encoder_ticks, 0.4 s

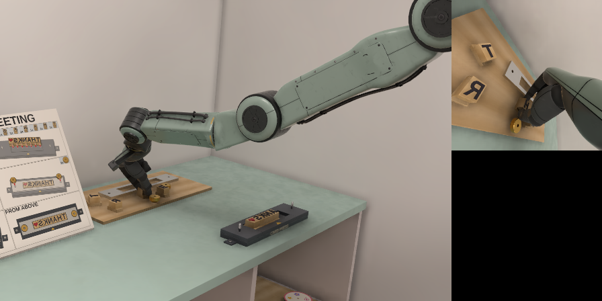R joints -10 49 33 -43 -60 26, 835 -8 35, -11 -49 -87, 98 -21 0, 12, tips 20 34 149, 20 78 150, 8 52 89, -13 48 79. Torso joints 647. Base. Camera -329 1104 585, 60 -76 -26, -76 -64 8
1937,2609,2428,1559,1361,2346,12,20,34,149,20,78,150,8,52,89,-13,48,79,647,0,0,2048

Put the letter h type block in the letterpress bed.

1937,2585,2525,1585,1307,2291,0,22,53,143,24,59,145,8,52,85,-13,48,75,647,0,0,2048
